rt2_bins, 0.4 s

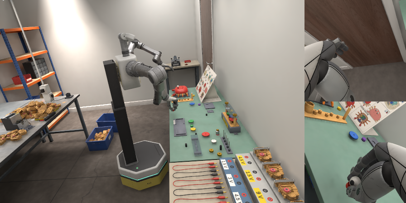R 330 -322 67, 6 2 -100, 96 27 6, 7, tips 16 37 134, 25 61 135, 6 58 135, -11 44 64. L 556 437 174, 0 0 -100, -98 -18 0, 104, tips 6 38 115, 25 -142 112, 7 -143 113, -11 -143 109. Base. Camera -164 -1786 807, 20 90 -38, 95 -27 -15

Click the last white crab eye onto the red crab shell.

0 178 174 144 128 127 132 255 127 128 128 128 128 128 128 128 128 128 129 126 129 128 128 128 128 128 0 128 128 128 128 128 128 128 128 128 128 128 128 128 128 128
